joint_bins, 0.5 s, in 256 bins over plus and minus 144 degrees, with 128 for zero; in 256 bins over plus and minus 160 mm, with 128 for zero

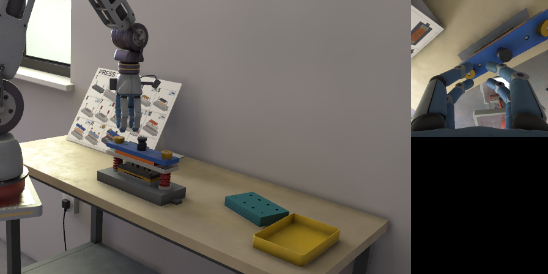R joints -21 12 127 0 41 118, 667 144 974, 1 0 -100, -12 -99 0, 23, tips 18 -19 146, 18 19 146, -18 21 146, -18 -19 145. Torso joints 395. Camera 214 -1160 1308, 46 85 -25, 89 -46 8

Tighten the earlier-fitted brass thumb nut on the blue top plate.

140 129 125 128 131 80 43 128 128 129 128 127 129 128 127 128 128 129 129 128
